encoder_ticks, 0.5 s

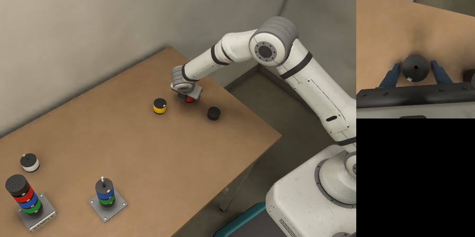R joints -22 57 90 -47 40 -59, 661 125 23, 23 -42 -88, -87 -49 0, 66. Torso joints 570. Camera 33 712 1009, 45 -39 -80, -56 -83 9
1802,2694,3069,1509,2501,1376,66,570

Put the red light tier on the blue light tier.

1802,2694,3071,1508,2500,1377,26,570
